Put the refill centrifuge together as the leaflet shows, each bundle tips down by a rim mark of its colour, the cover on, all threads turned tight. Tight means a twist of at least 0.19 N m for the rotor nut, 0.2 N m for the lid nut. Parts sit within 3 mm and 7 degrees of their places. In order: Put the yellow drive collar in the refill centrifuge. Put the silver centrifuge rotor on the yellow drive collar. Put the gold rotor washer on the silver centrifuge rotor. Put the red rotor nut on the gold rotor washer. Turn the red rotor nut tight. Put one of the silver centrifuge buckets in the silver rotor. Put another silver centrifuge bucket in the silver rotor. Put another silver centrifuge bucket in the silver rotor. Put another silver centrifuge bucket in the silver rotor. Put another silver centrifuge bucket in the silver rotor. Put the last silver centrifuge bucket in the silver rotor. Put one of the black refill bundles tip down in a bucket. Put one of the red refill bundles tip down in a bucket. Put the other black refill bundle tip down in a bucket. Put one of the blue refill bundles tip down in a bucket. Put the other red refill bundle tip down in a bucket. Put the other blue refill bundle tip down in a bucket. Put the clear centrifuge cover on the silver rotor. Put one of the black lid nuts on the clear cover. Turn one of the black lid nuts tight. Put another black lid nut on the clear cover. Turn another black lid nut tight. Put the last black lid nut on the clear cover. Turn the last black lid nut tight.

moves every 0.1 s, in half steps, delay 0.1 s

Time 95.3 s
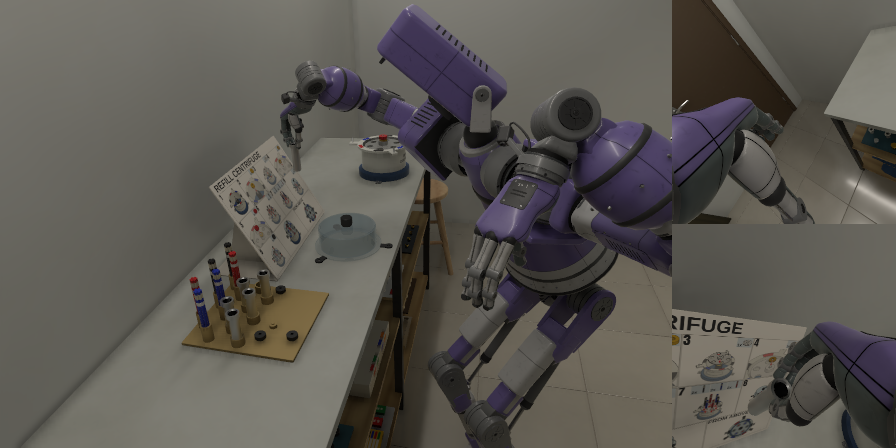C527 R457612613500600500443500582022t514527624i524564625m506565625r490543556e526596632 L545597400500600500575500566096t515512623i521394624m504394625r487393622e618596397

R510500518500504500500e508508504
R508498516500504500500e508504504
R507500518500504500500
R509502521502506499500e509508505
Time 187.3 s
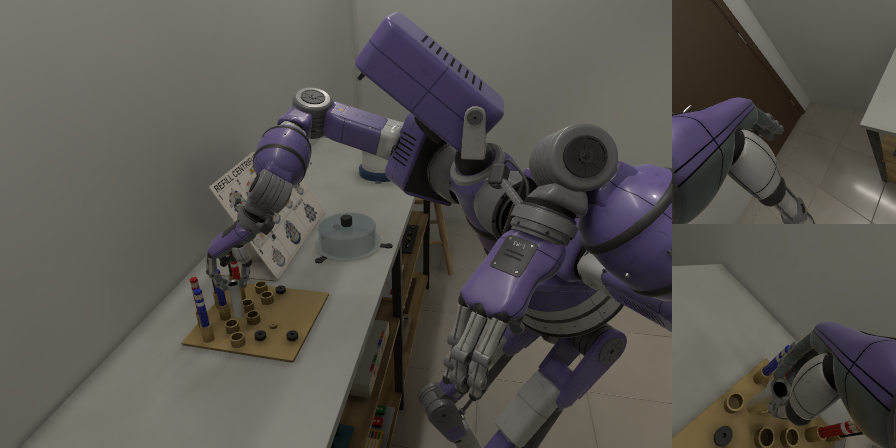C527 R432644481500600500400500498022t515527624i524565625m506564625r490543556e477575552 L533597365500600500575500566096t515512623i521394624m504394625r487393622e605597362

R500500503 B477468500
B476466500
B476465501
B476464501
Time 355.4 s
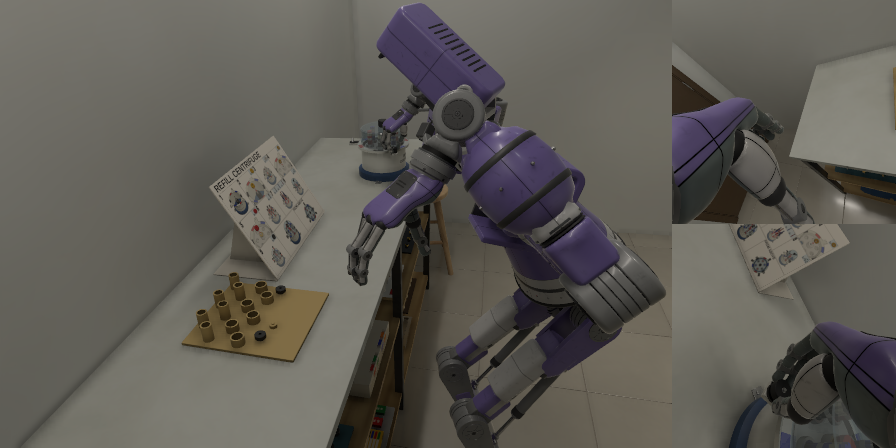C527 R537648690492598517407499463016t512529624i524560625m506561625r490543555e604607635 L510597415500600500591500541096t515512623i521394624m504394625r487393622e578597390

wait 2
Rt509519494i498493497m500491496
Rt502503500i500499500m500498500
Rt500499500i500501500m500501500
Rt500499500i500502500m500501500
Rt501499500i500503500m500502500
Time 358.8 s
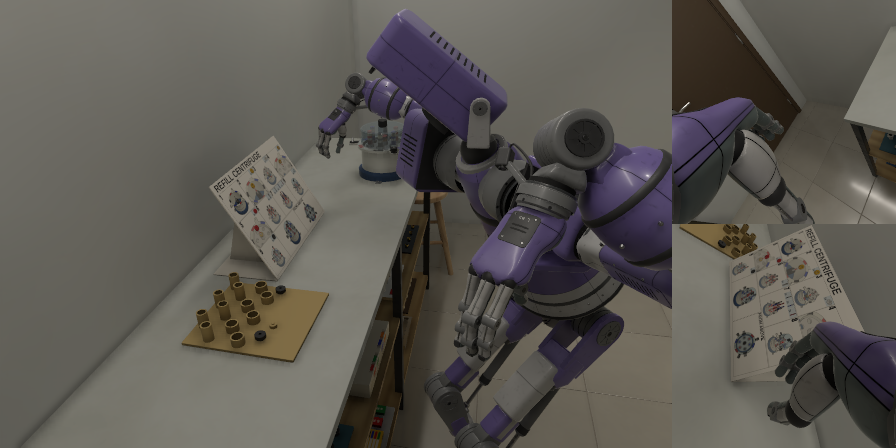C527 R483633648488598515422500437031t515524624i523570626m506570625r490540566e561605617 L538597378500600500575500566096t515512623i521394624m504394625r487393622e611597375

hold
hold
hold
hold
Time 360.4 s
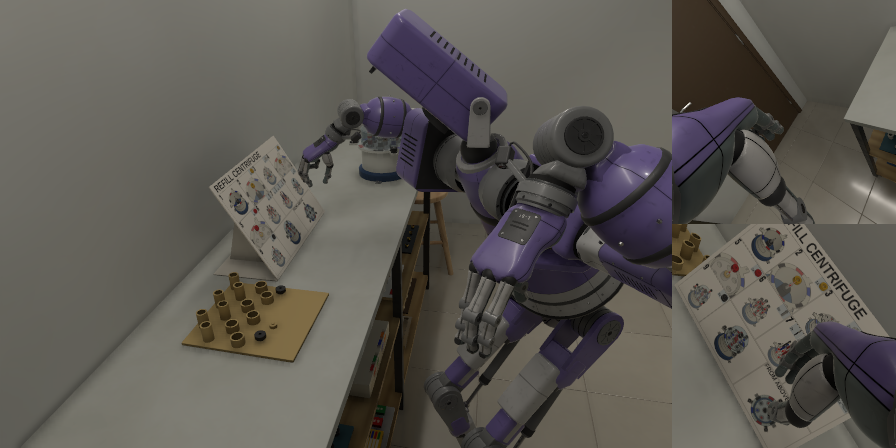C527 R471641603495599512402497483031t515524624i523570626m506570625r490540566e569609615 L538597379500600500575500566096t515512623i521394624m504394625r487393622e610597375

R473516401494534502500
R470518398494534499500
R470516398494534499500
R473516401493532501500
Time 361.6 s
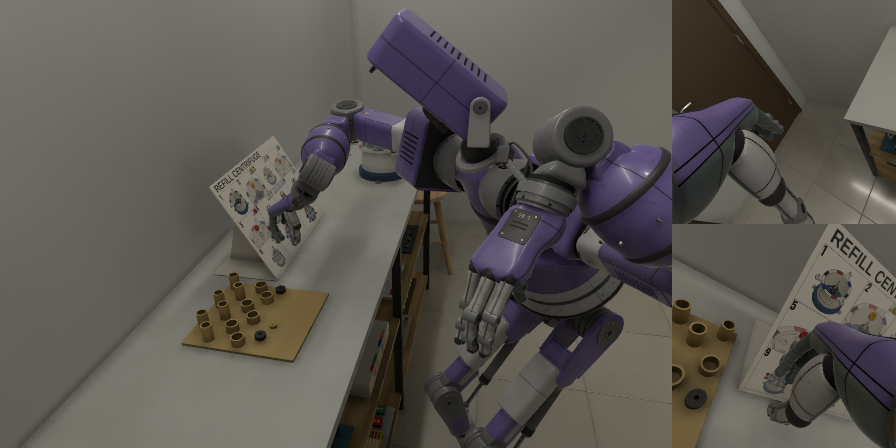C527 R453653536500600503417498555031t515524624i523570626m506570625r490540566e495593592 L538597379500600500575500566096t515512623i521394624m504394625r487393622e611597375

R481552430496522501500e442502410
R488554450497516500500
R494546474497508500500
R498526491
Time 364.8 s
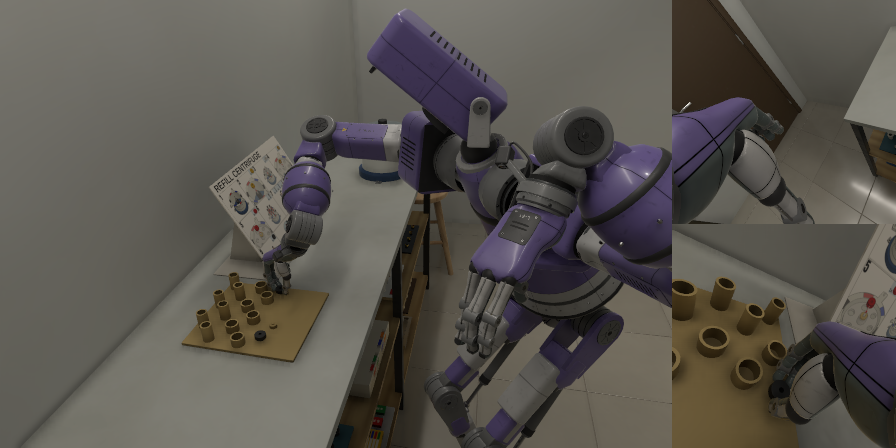C527 R448676520500600500429500570018t515528624i524561626m506562625r490540564e479597569 L538597379500600500575500566096t515512623i521394624m504394625r487393622e611597375

Ri499493498r500500497
Rt501512497
Ri498492498r500500497
hold
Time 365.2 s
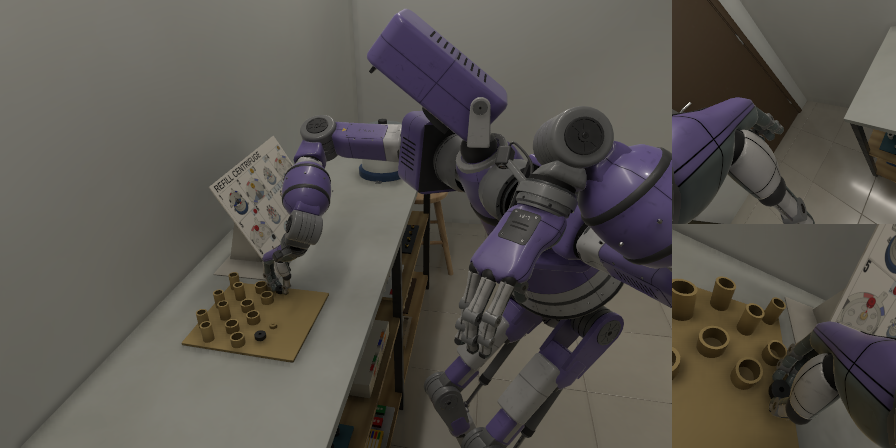C527 R448676520500600500429500570018t515528624i524562626m506562625r490540561e479597569 L538597379500600500575500566096t515512623i521394624m504394625r487393622e611597375

Rr500501497
R500484500
R500454500m500495498r500501498
R500426500t502513496r500501499e509470514
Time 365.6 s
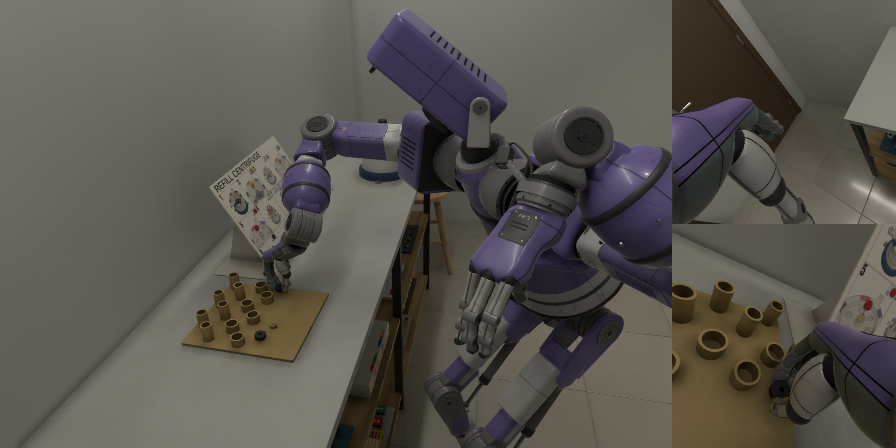C527 R448673520500600500429500570018t515528624i524562626m506562625r490541557e480596570 L538597379500600500575500566096t515512623i521394624m504394625r487393622e611597375

R500408500i499491497r500501499e511464517
R500402500t502515496m499494498r500501499e513460515
R502406499t502516496i498490497
R500418500
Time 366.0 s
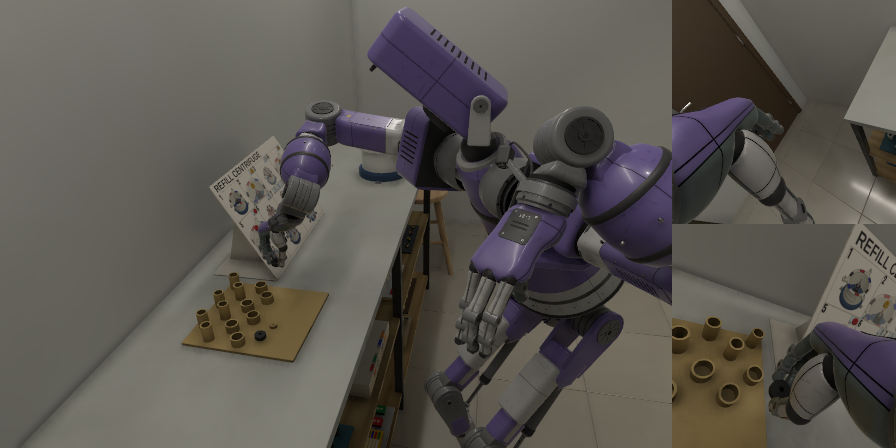C527 R448653520500600500429500570018t515529624i524561626m506562625r490543556e482589573 L538597379500600500575500566096t515512623i521394624m504394625r487393622e611597375

R500438500m500494498
R500460500i498489496
R500480500
hold
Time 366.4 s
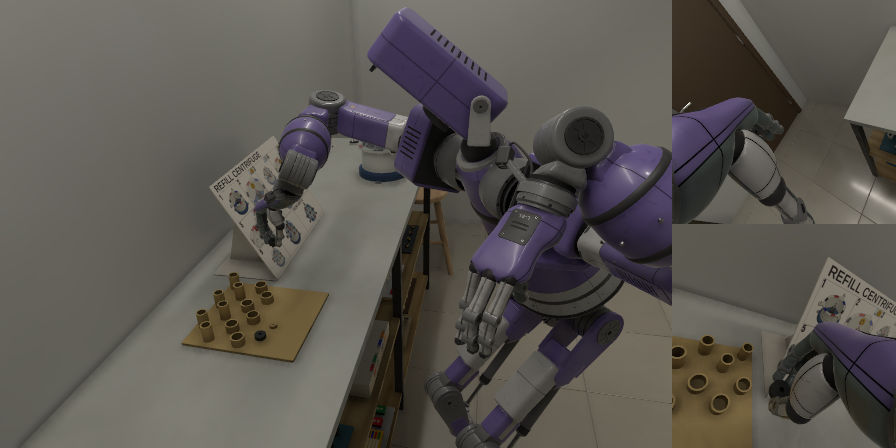C527 R448641520500600500429500570018t515529624i524561626m506562625r490543556e484582574 L538597379500600500575500566096t515512623i521394624m504394625r487393622e611597375

hold
hold
B499498497
B498494489
B497489478
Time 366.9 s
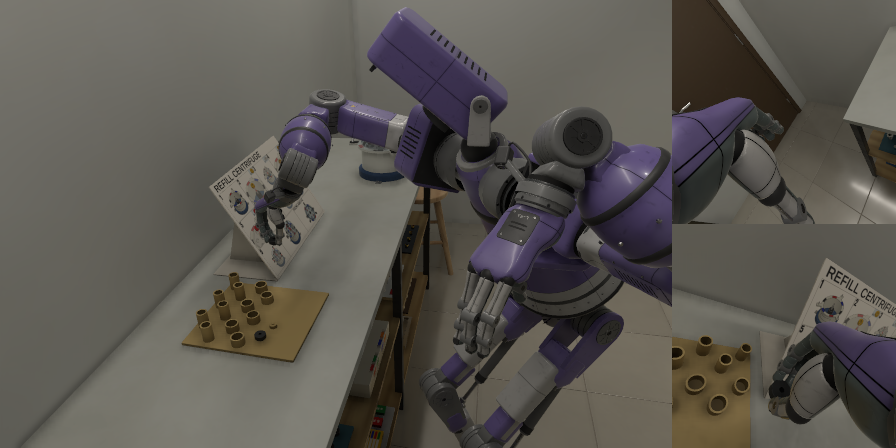C527 R449641521500600500429500571018t515528624i524561626m506562625r490543556e484582575 L538597379500600500576500566096t515512623i521394624m504394625r487393622e611597375

B495483466
B492478456
B490473448
B489470441
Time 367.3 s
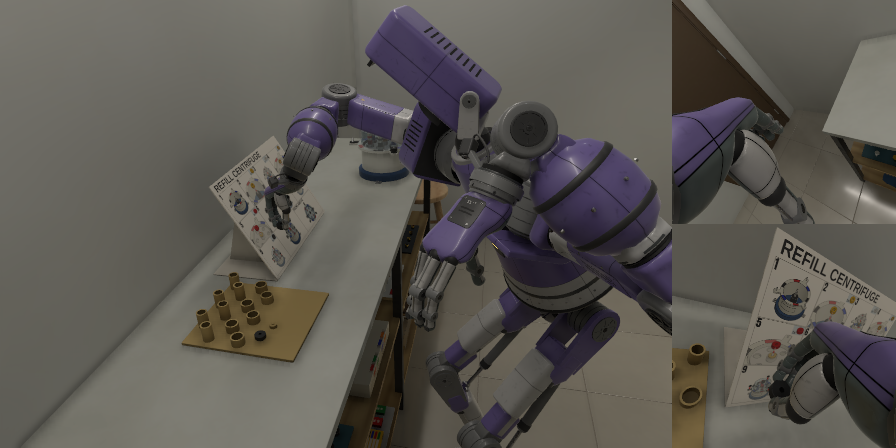C527 R452641545500600500437500578018t515528624i524561626m506562625r490543556e492582591 L524597394500600500582500557096t515512623i521394624m504394625r487393622e599597381

B488468436
B488466433
R500500500 B488466433
B488467433
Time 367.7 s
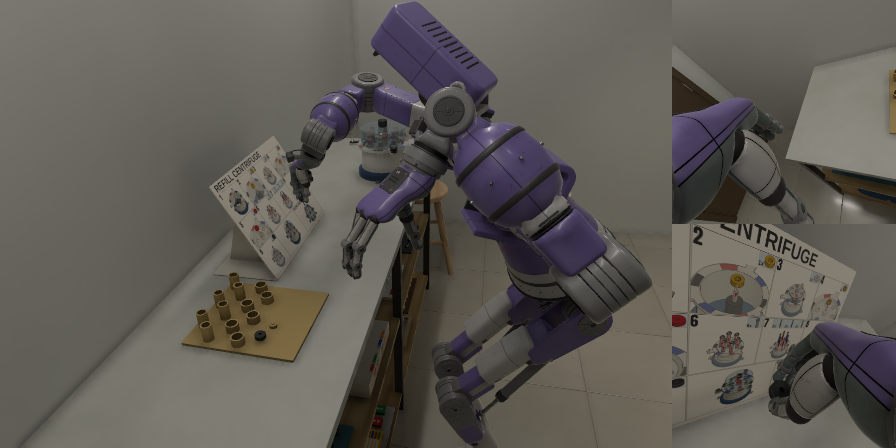C527 R465641586500600500454500589018t515528624i524561626m506562625r490543556e512582623 L506597424500600500592500539096t515512623i521394624m504394625r487393622e577597395

B488469437
B489470440
B491474448
B492478456
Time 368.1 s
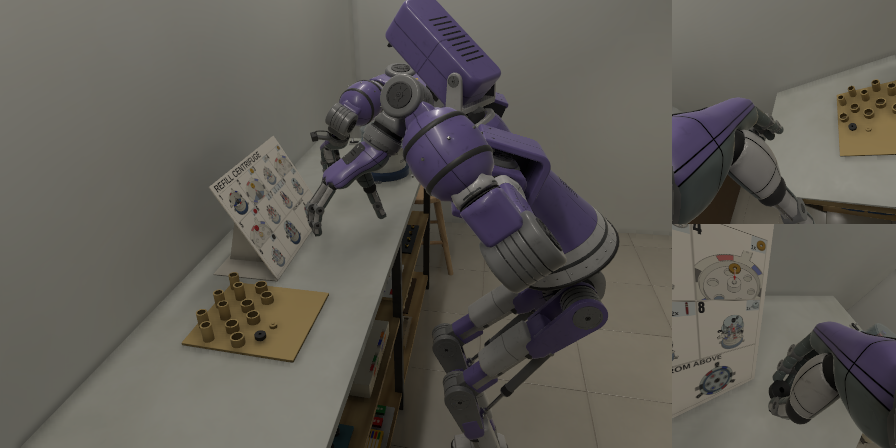C527 R484641622500600500472500596018t515528624i524561626m506562625r490543556e539582649 L494597455500600500598500521096t515512623i521394624m504394625r487393622e557597414

B494484467
B496489478
B499495489
hold
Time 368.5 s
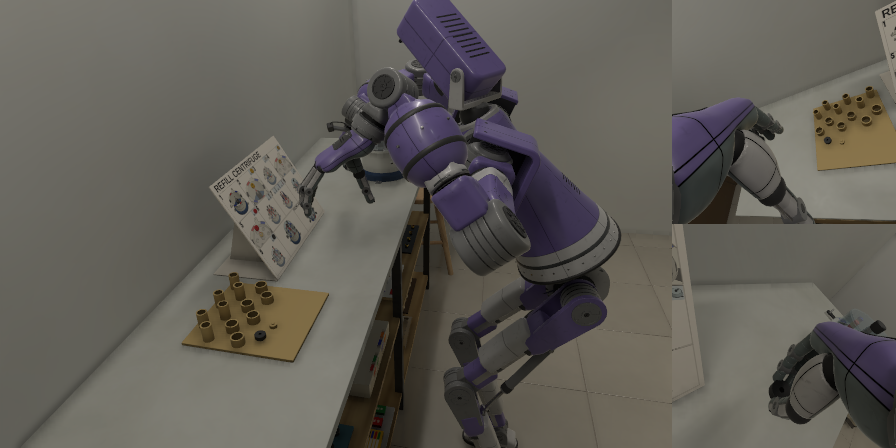C527 R496641637500600500481500598018t515528624i524561626m506562625r490543556e556582662 L491597470500600500599500512096t515512623i521394624m504394625r487393622e549597425

hold
Rt501517495m500495498
hold
hold
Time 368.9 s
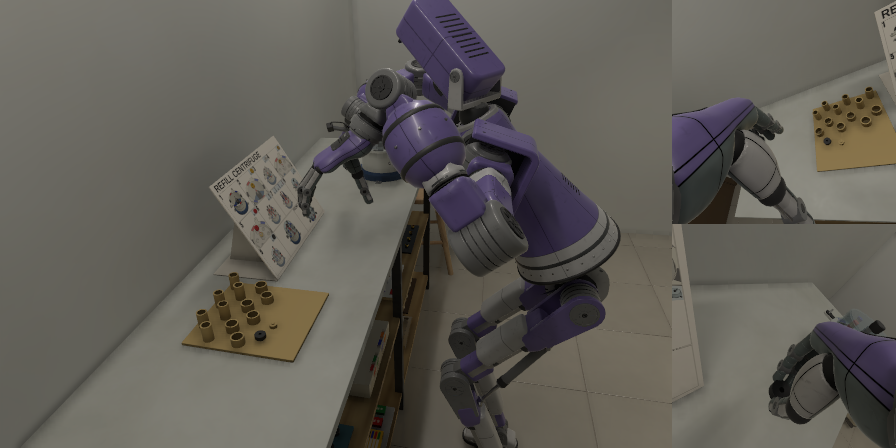C527 R496641637500600500481500598018t515529624i524561626m506562625r490543556e556582662 L490597470500600500599500512096t515512623i521394624m504394625r487393622e548597426

hold
hold
hold
R514494527500496500500e530488512
R530486556500494500500e561486525
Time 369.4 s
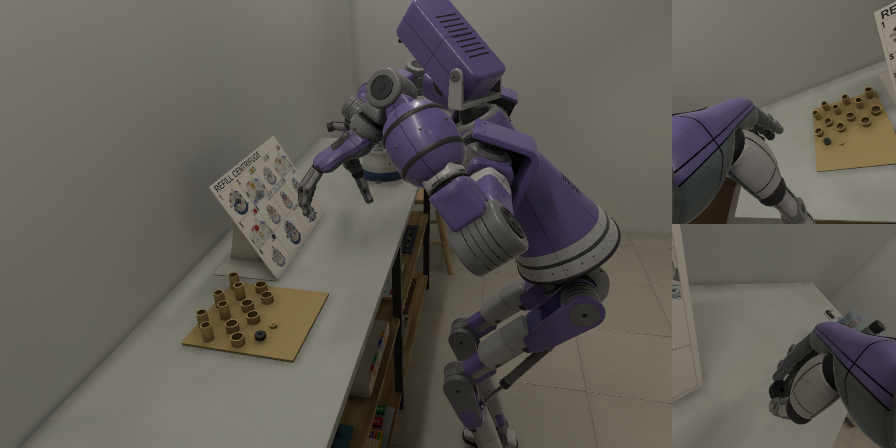C527 R496641637500600500481500598018t514529624i524561626m506562625r490543556e556582662 L490597470500600500599500512096t515512623i521394624m504394625r487393622e548597426

R542480577500492500500
R546480584500490500500
R549478589500490500500
R548478587500490500500
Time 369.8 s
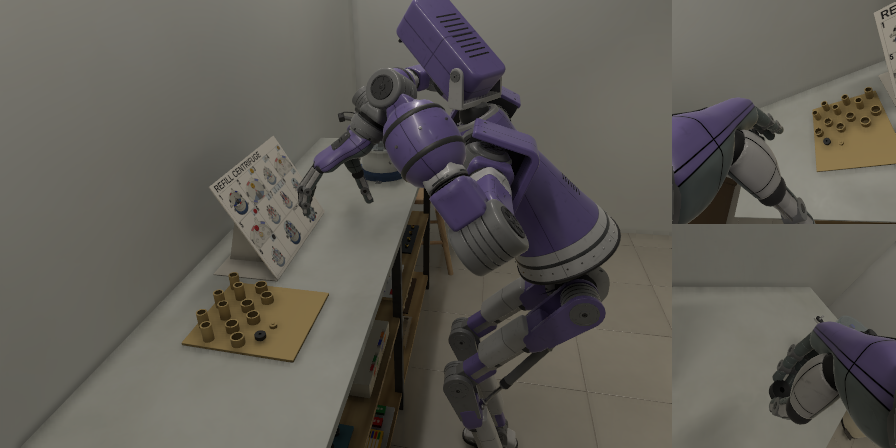C527 R504637653500600500475500597018t514529624i524561626m506562625r490543556e574581669 L490597470500600500599500512096t515512623i521394624m504394625r487393622e548597426

R549478592500490500500
R548478590500490500500
R547478589502490499500
R548478587502490499500
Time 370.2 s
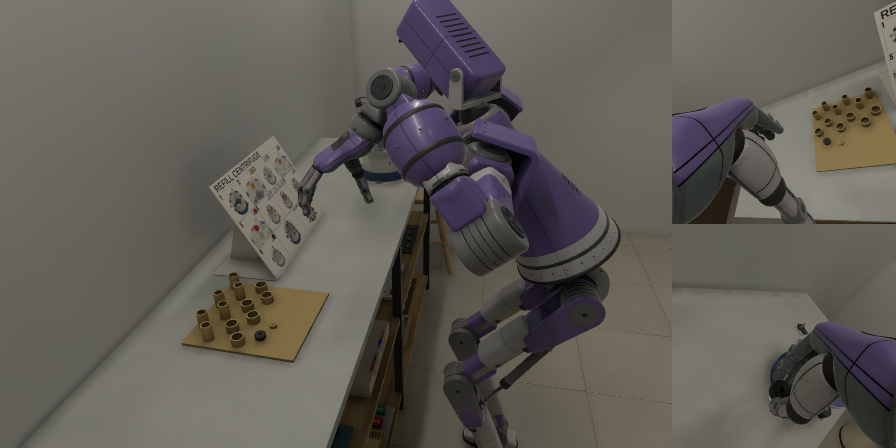C527 R515632672500600499467501594018t514529624i524561626m506562625r490543556e595589672 L490597470500600500599500512096t515512623i521394624m504394625r487393622e548597426

R548478587501490502500
R548478590501490502500
R547478589502490499500
R548478587502490499500t503517495m500495499
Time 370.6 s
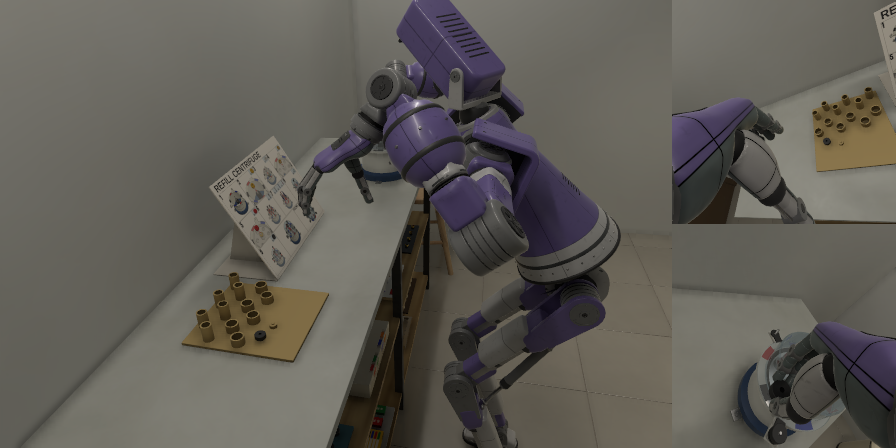C527 R525627692499600499460500592018t514529624i524561626m506562625r490543556e609599671 L490597470500600500599500512096t515512623i521394624m504394625r487393622e548597426

R547480589500490500500
R549486592500490500500e522512495
R548498590503488500500
R548510587503490500500
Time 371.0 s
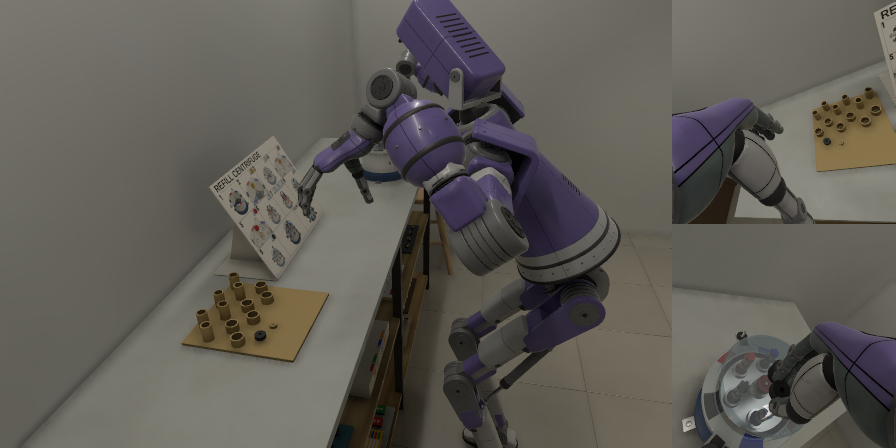C527 R536623712500600499453501588018t515529624i524561626m506562626r490543556e614603670 L490597470500600500599500512096t515512623i521394624m504394625r487393622e548597426

R547520586503490500500
R546532584502490499500
R540546574502492499500
R532556562503494500500
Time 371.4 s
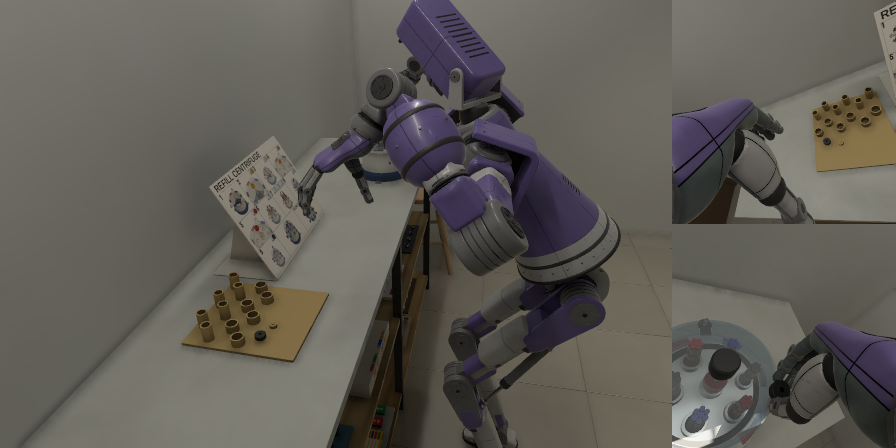C527 R546627731500600499446501584018t515529624i524561626m506562626r490543556e616605669 L490597470500600500599500512096t515512623i521394624m504394625r487393622e548597426

R518556537501496502500
R507548515
R501528504
R500508500
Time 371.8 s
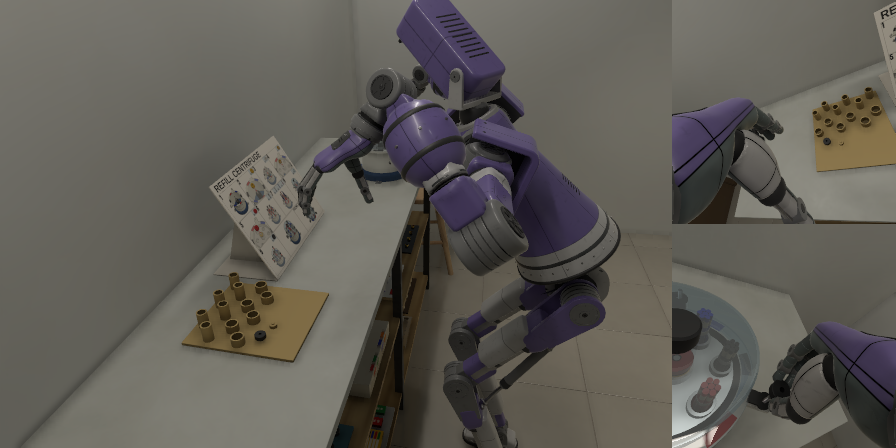C527 R551639740500600500443500582018t515529624i524561626m506562626r490543556e617607669 L490597470500600500599500512096t515512623i521394624m504394625r487393622e548597426

hold
hold
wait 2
R499500498
hold
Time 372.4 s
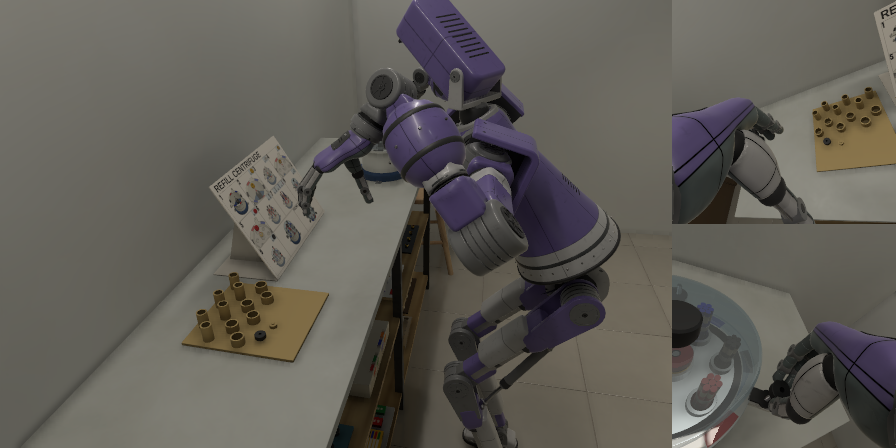C527 R551640740500600500443500582018t515529624i524561626m506562626r490543556e617607669 L490597470500600500599500512096t515512623i521394624m504394625r487393622e548597426

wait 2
R498502501
R500508503
R500510503
R498512501
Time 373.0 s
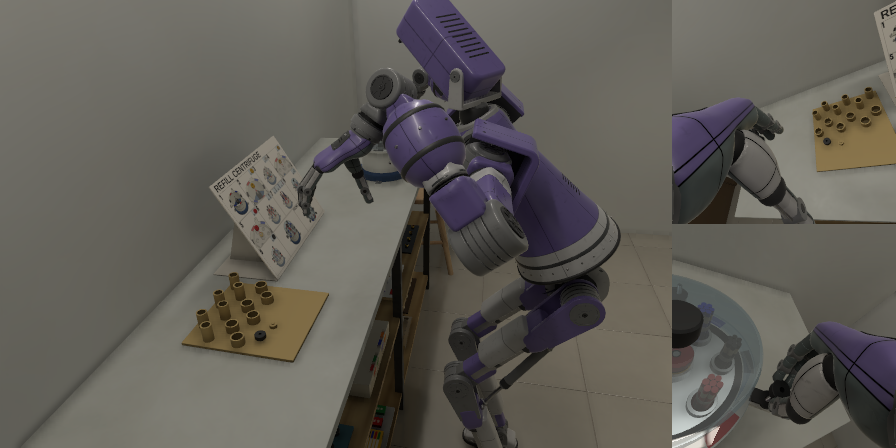C527 R551641740500600500443500582018t515529624i524561626m506562626r490543556e617607669 L490597470500600500599500512096t515512623i521394624m504394625r487393622e548597426

R500512500t504516495i498489496m500494497
R500510500
R500510500
R500512500
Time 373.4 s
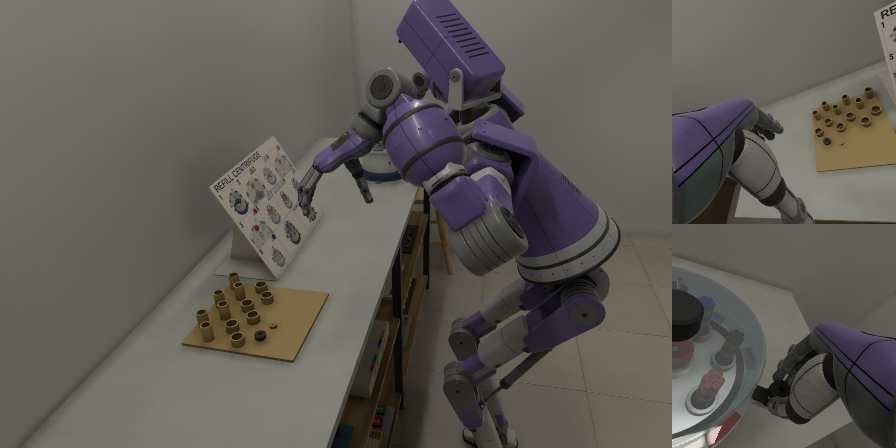C527 R551643740500600500443500582018t516528624i524561626m506561625r490543556e617607669 L490597470500600500599500512096t515512623i521394624m504394625r487393622e548597426

R500512500t501517495m500496499
R500512500
R500512500
R500508500
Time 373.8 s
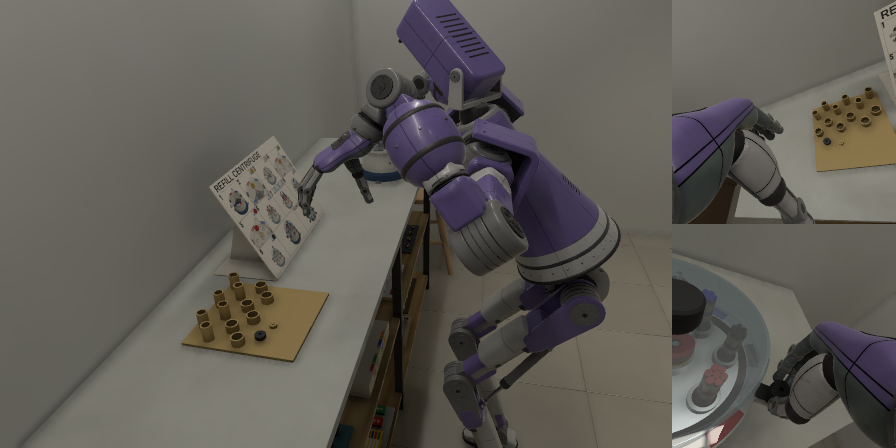C527 R551646741500600500443500582018t516528624i523561625m506562625r490543556e617608668 L490597470500600500599500512096t515512623i521394624m504394625r487393622e548597426

R500500500
hold
hold
hold
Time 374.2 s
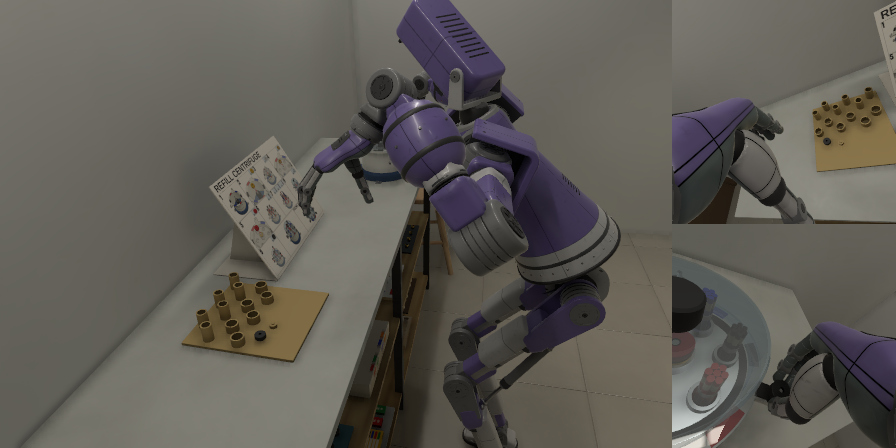C527 R551646740500600500443500582019t516528624i524561625m506562625r490543556e617608668 L490597470500600500599500512096t515512623i521394624m504394625r487393622e548597426

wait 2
Rt500512497i499492497m500497498
Rt500503499i500498499m500499499
Rt500499500i500501500m500501500
Rt500499500i500501500m500501500
Rt500498500i500502500m500502500
Rt500498500i500502500m500503500
Rt500497500i499503500m500504500
Rt500498500i500504500m500505500r500499502
Rt500501500m500503500r500499505
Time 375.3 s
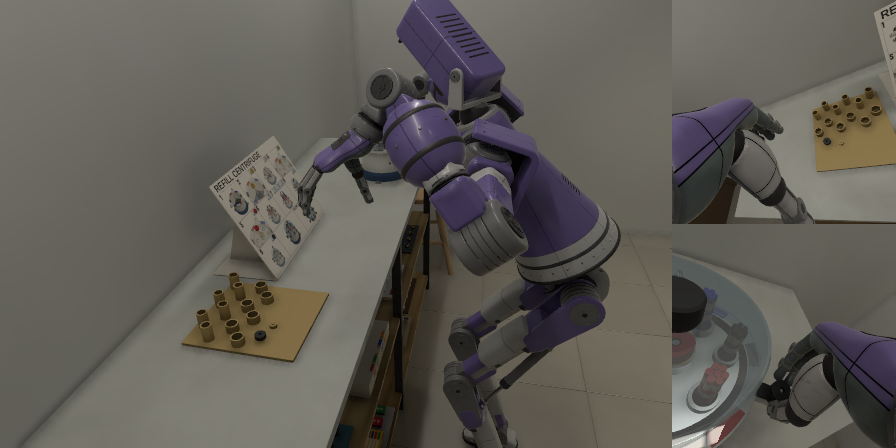C527 R551646740500600500443500582026t515524624i523565625m506566625r490543556e617608668 L490597470500600500599500512096t515512623i521394624m504394625r487393622e548597426

Rt500501500r500498507
R499500496i500501500r500498506
R500500474r500499505
R509500464499498498500
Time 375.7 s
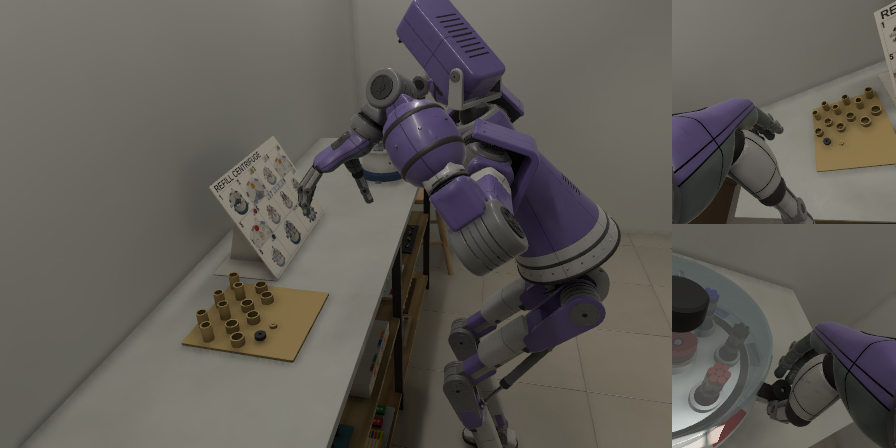C527 R551646739500600500443500582028t516525624i524568625m507569625r490540563e618608668 L490597470500600500599500512096t515512623i521394624m504394625r487393622e548597426

R542500497
R556504534499500498500m500490498
R517506556m499488497
R466502553i498489498m500497499
